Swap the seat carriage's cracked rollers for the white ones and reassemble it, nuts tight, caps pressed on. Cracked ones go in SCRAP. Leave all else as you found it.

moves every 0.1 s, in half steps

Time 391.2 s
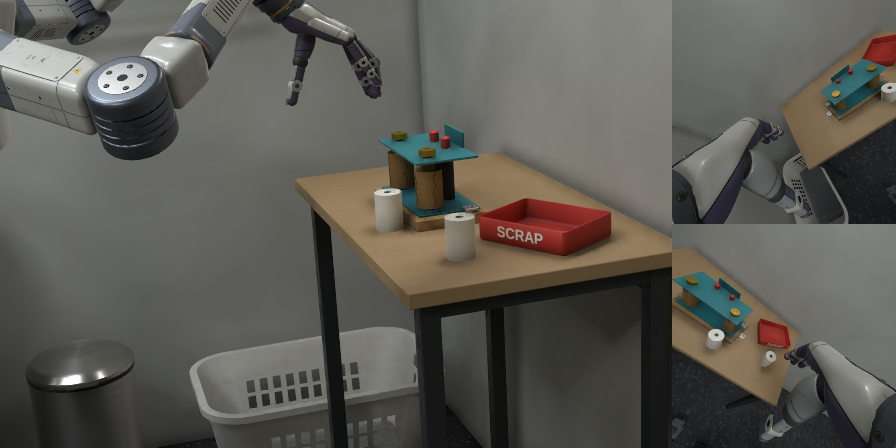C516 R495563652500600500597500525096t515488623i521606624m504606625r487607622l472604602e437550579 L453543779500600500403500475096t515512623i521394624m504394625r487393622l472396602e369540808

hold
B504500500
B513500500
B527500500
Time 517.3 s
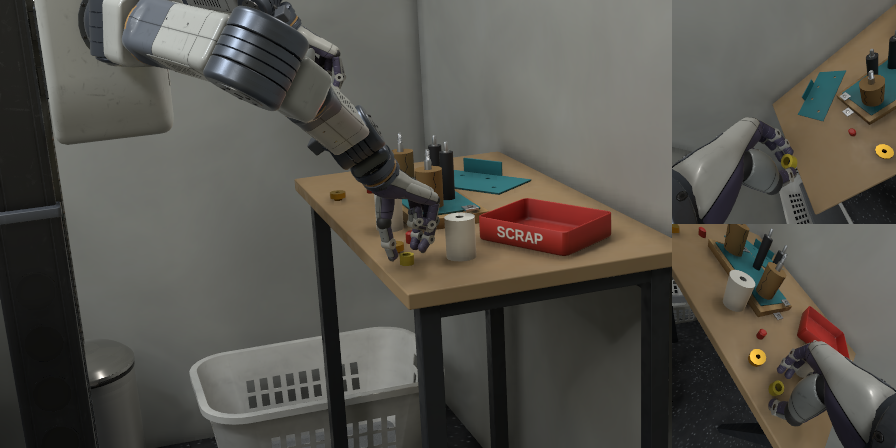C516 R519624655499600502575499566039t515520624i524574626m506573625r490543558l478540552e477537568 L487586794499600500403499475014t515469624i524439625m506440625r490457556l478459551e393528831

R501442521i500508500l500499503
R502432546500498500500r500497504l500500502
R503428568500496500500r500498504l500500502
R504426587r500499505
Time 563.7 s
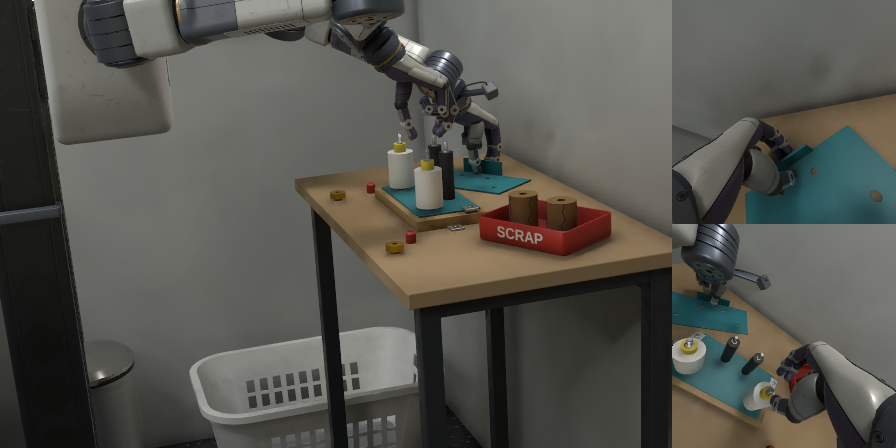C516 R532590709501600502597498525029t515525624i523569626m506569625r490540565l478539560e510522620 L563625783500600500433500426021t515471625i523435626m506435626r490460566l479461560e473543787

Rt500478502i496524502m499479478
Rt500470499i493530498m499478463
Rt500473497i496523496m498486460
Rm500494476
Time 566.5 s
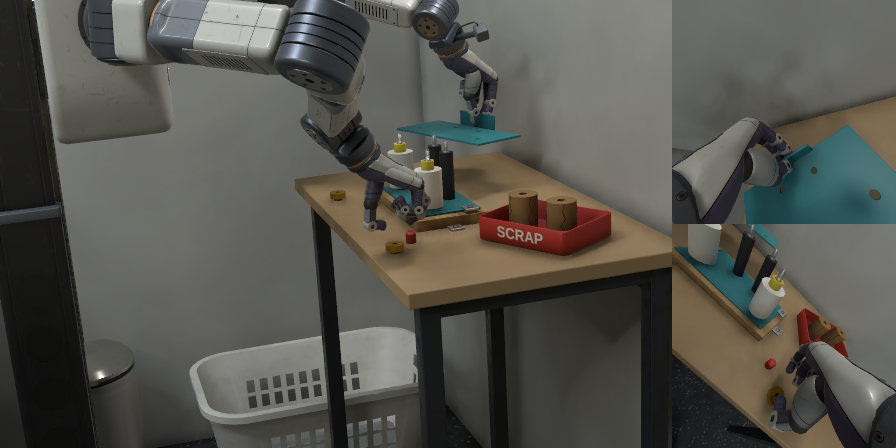C516 R516623672500600500591500541022t517521606i517572607m506544575r490540566l479539560e495537586 L560599774491599493421488440000t515459624i524447625m506447625r490459557l478459552e469528794

R493510484 L469428411498526501500
R496504491 L465442402498526501500r500498499e499460496
L464456397500528502500e503464488
L463472393500528502500
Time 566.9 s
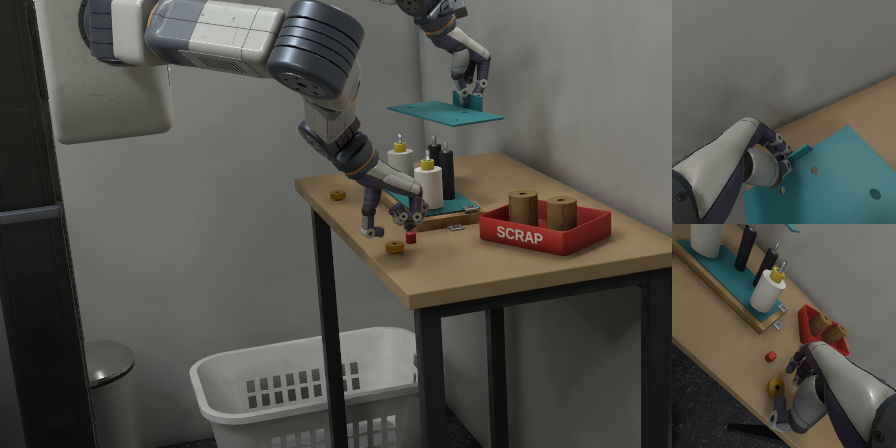C516 R515624670500600500591500542022t517521606i517572607m506544575r490540566l479539560e493538584 L554587757489599494411488455000t515459624i524447625m506447625r490457556l478458551e468520794

L464488391500526502500
L466502400498524501500
R500500500 L470514415500520502500
L477520439500516502500e513504480
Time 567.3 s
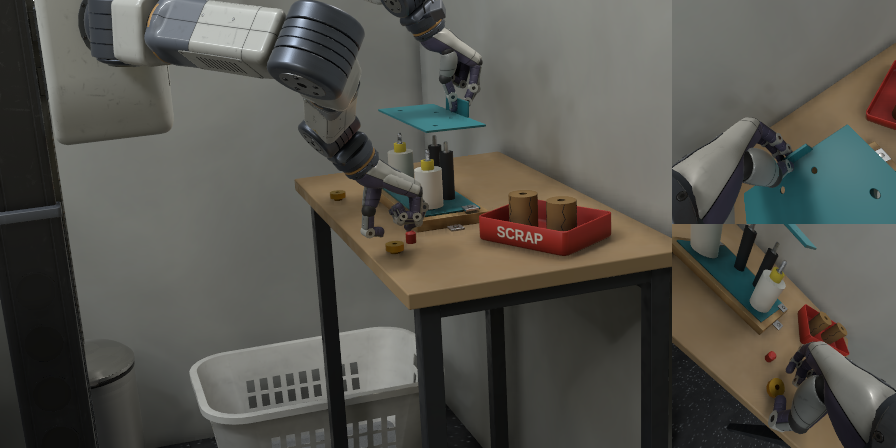C516 R515624669500600500591500542022t517521606i517572607m506544575r490540566l479539560e493538584 L547587738488599496405488470000t515459624i524447625m506447625r490457556l478459551e471520790

L485520460500510502500e510502484
L492514480498506501500
L498506491
hold
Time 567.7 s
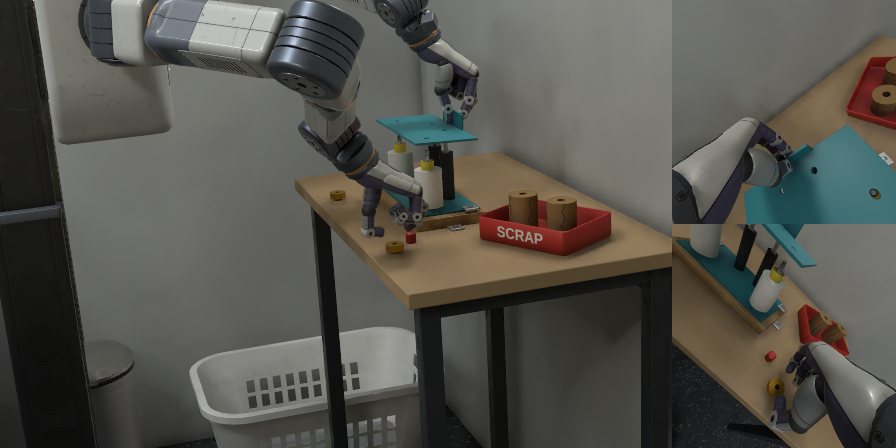C516 R515624669500600500591500542022t517521606i517572607m506544575r490540566l479539560e493538584 L545590732487599496404487475000t515459624i524447625m506447625r490457556l478459551e472520788

hold
hold
R500514500 L500500500500500498500
R500528500e498524500 L498502500501502496500
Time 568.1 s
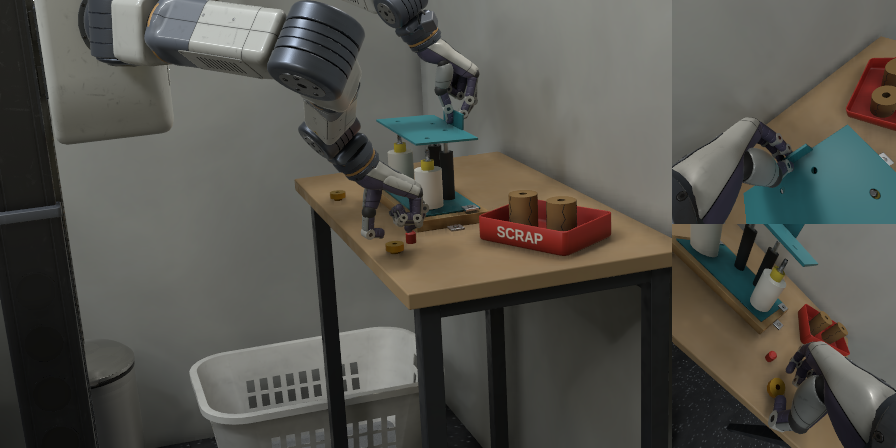C516 R515625669500600500591500542022t517521606i517572607m506544575r490540566l479539560e493538584 L546590732488599496404488475000t515459624i524447625m506447625r490457556l478459551e472520788

R498534500e497532503 L498506500499502496500
R499530498499500498500e495530497 L498506500499502496500
R500520498 L498506500
R500512498 L500506500500502498500
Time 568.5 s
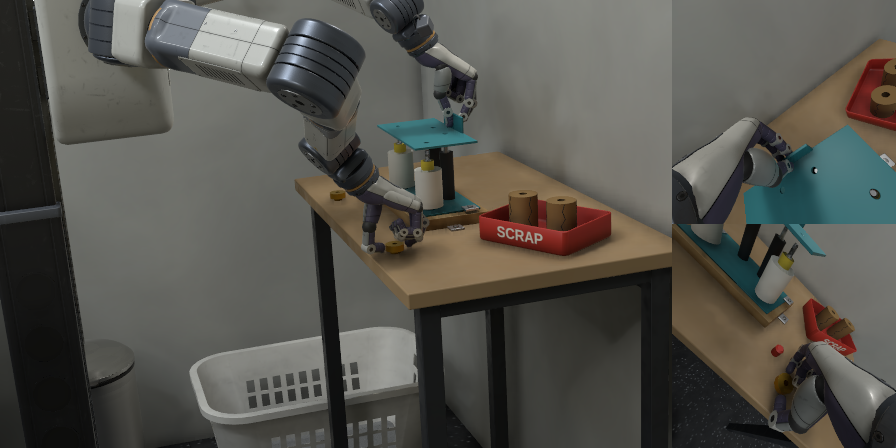C516 R515631669501600499591500542022t517521606i517572607m506544575r490540566l479539560e493544585 L545592732491600496403491476000t515459624i524447625m506447625r490457556l478459551e472521789

R500504500 L500510500i491532480m497527481
L500514502
L498518501500500500500
R500500500 L498520500
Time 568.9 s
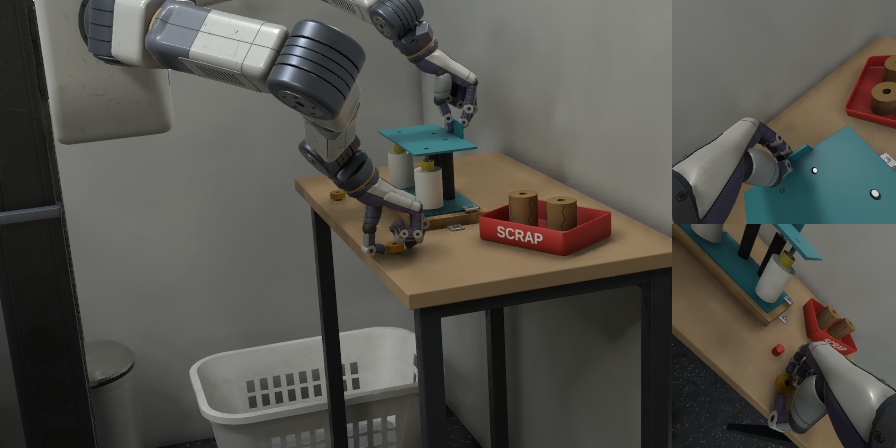C516 R515631669501600499591500542022t517521606i517572607m506544575r490540566l479539560e493544585 L545595732492600497403491477000t515459624i524447626m506447625r490457556l478459551e472523789

L498520500
L500516498
L500510500
hold
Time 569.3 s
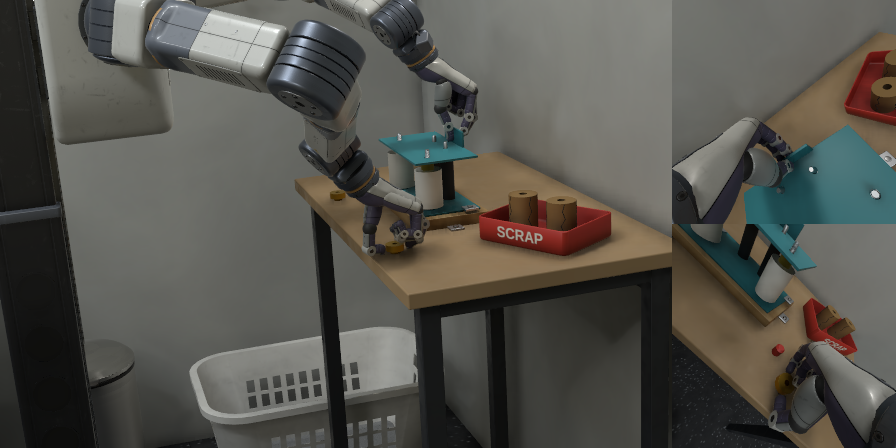C516 R515631669501600499591500542022t517521606i517572607m506544575r490540566l479539560e493544585 L545598732492600497403491477000t515459624i524447626m507447625r490457556l478459551e472525789

hold
hold
R500500500502498500500t500505500i500495500 L500500500500498500500t507456471i493525486m498521487
R500500500501496502500 L500500500500496500500t502483493i498509496m499508496
Ri500495500 L498500500500496500500t500501500i500499500m500499500
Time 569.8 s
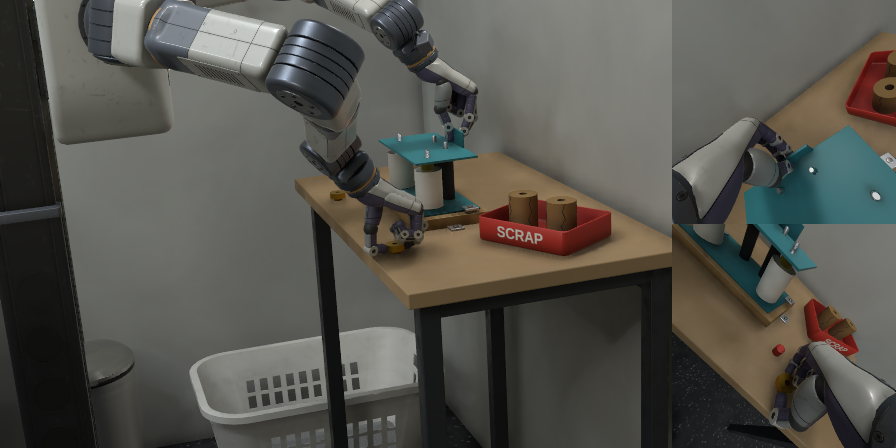C516 R515631669500600500590500544016t517525606i517568607m506544575r490540566l479539560e492544584 L545598732492600497404492475000t515461624i524447626m506447625r490457556l478459551e472525789

Rt500501500i500495500 Lt500503500i500497500m501497500
Ri500498499m500500499 Lt500504499i500495500m500495500
Rt500506498i501493497m500500497r500500498l500500498 L500498500t500513499i500486499m500486499r500502504l500501504
Rt501512496i502489495r500500497 L500486500i499488500m500488500r500501504l500501503
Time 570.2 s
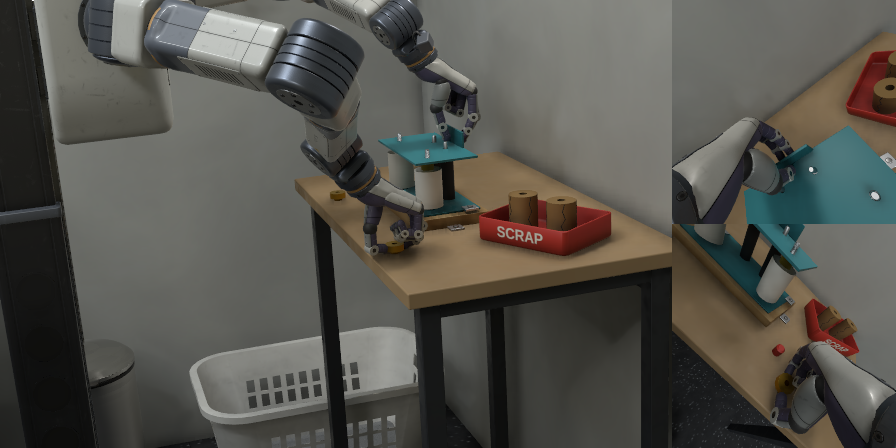C516 R515631669500600500590500544014t516526606i517566607m506544572r490540565l479539559e492544584 L545598732492600497404492475018t515470623i524437625m507436625r490458558l478459553e472525789

Rt501512496i502489495m500500497r500500497l501500497 L500470500t500507501i499493500m500494500r500502506l501502505
Rt502514495i502487494m500500497r500500497 L500454500t500501501r500500504l500500503e496468501
Rm500500497r500500497l501501498 L500446500i500501500r500500503l500500503e496464499
Rt502514495m500500497r500500497l501500498 L500452500500502500500r500500502e496472501
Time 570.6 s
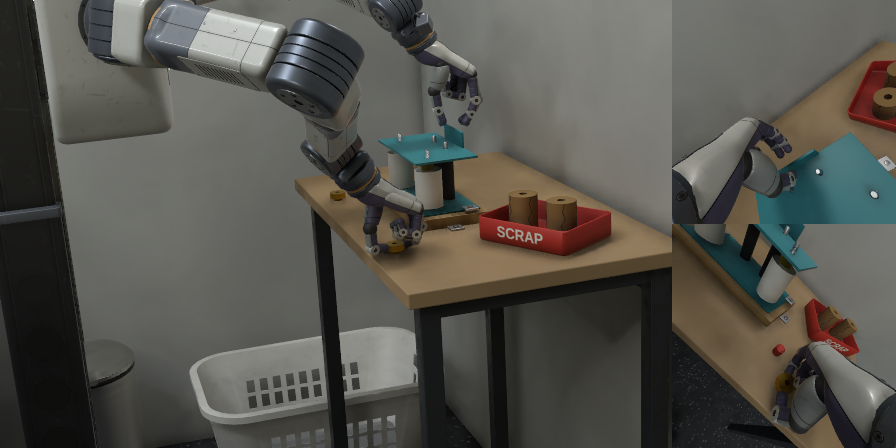C516 R515631669500600500590500544012t517527606i518565607m506544569r490540561l479540556e492544584 L545589732492600497404492475025t515473624i524433625m507434625r490459563l478460557e472520789

Rm500500497r500500497l500500498 L500466500500504500500r500500502l501500502
L500484500r500500502
Rm500500497r500501498l500500498
Lr500501501l500501501
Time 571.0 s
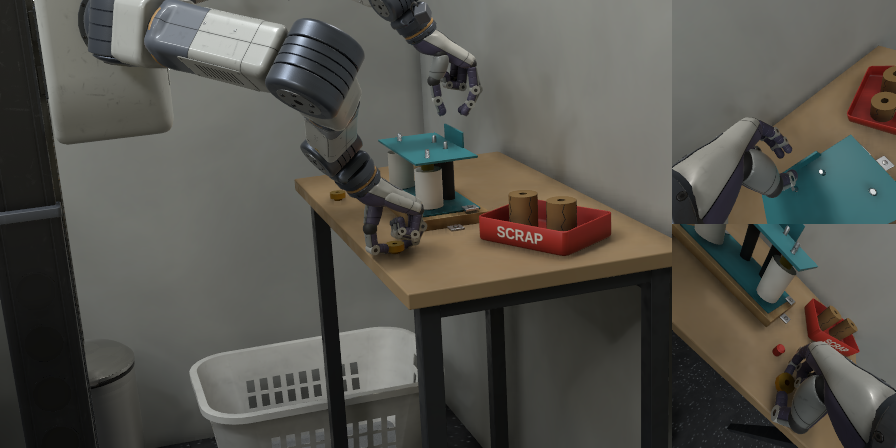C516 R515631669500600500590500544012t517528606i518565607m506544565r491540558l479540553e492544584 L545586732492600497403492476024t515473624i524434625m507434625r490459565l479460559e471518790

Lr500501501
Rm500501498r499501498l500501499
Lt499501500i500498500
Lt499509502i499488503m499507496
Rr500502499l500501499 Lt499523502i496474502m498518478
Lt500532499i495468498m499520463
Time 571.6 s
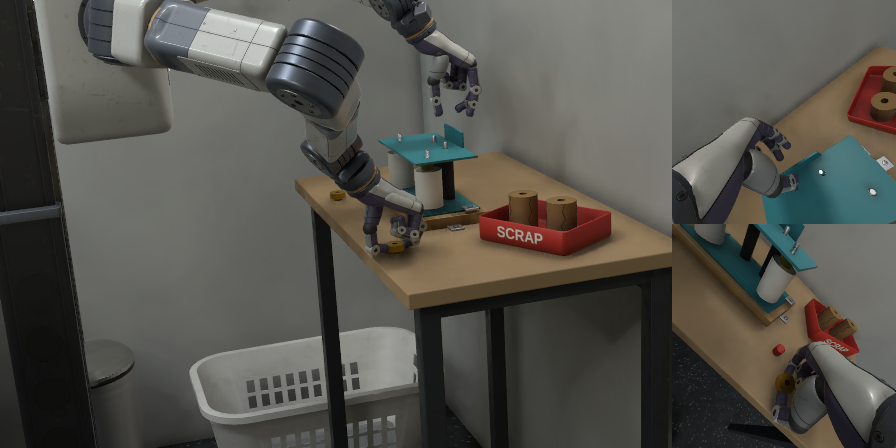C516 R515631669500600500590500544012t517528606i518565607m506545563r490542556l478541552e492544584 L545586732492600497403492476037t514483626i522419628m504444617r490460566l478461559e471518790

Lt501529497i494475496m502511461
Li495487496m502504474
Lm500501489
Lm500501495
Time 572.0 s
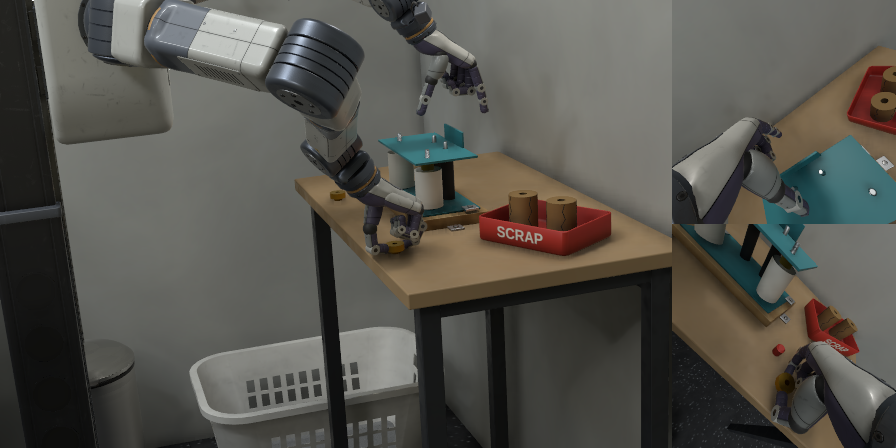C516 R515631669500600500590500544012t517528606i518565607m506545563r490543556l478541551e492544584 L545586732492600497403492476071t515511623i516395624m506456576r490460566l478461559e471518790

hold
hold
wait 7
R500492500 L486500507500498500500t500494502i500505502
R500484500t502511495i502489496 L468498515500494500500t500484501i500518497
